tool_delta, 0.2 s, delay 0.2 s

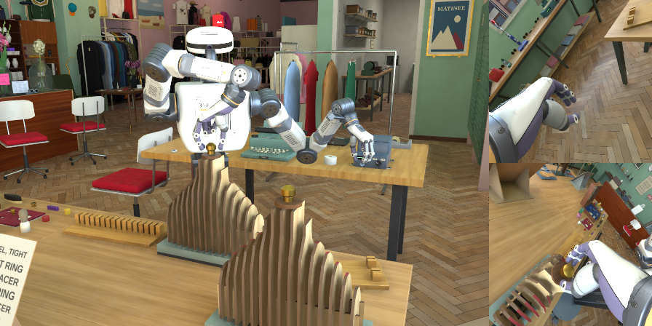R -102 278 1258, 0 100 0, -99 0 15, 40, tips 15 20 124, 24 74 125, 6 75 125, -10 41 62, -22 40 57. L 451 431 1658, 0 100 0, -65 0 76, 23, tips 15 -28 124, 23 -66 126, 6 -66 125, -10 -40 66, -22 -39 60. Base. Camera 637, 0 26 97, 100 1 0

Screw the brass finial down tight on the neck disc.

R501500499499500468499t500500500i500500500m500500500r500500503l500500502 L500500500500500500501t500501500i499500500m500500500r500500501l500500500 B500500500
